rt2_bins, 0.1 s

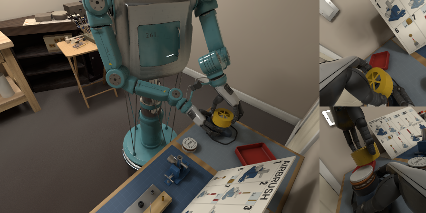R 450 146 33, 33 85 -42, 93 -36 0, 84, tips 16 -2 125, 22 95 126, 5 100 126. L 494 127 129, 0 0 -100, -84 -55 0, 69, tips 16 -6 125, 21 -90 126, 4 -89 125. Base. Camera 900 -332 656, -69 30 -66, 38 92 2

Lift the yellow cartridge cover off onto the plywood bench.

0 128 128 128 128 128 128 71 128 128 128 128 128 128 128 128 128 145 119 124 128 128 128 110 128 128 128 128 128 128 128 128 128 128 128 128
